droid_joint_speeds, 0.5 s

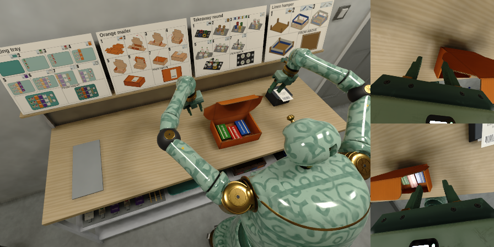R joints 133 38 -103 80 151 -108 74, 592 -205 263, 6 20 -98, 3 -98 -20, 50. L joints 119 39 -97 72 146 -105 68, 622 225 188, 0 -26 -97, 0 -97 26, 50. Torso joints 199. Base. Camera -61 456 1007, 59 -15 -79, -25 -97 -1

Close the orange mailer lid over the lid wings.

[-0.36, -0.08, 0.06, -0.36, -0.11, 0.12, -0.34, 0.54, 0.00, 0.00, 0.00, 0.00, 0.00, 0.00, 0.00, 0.55, 0.000, 0.000, 0.000, 0.000]
